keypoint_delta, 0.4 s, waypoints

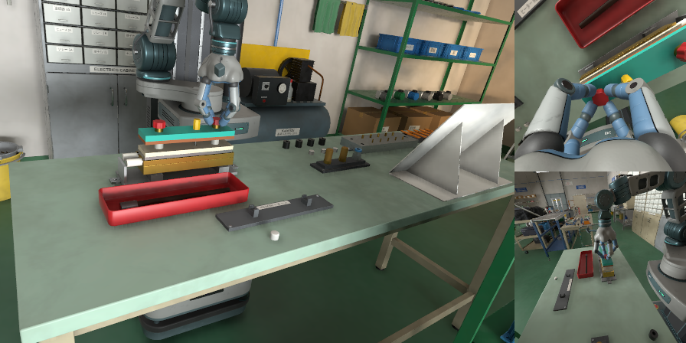R -69 257 902, 0 100 0, -73 0 68, 25, tips 0 -22 156, 23 0 156, 0 22 156, -21 0 156. Base. Camera 404, 6 40 92, 99 -14 0

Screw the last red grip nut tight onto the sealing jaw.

R501499500521499538479499462t500495500i504500500m500504500r496500500 B500500500
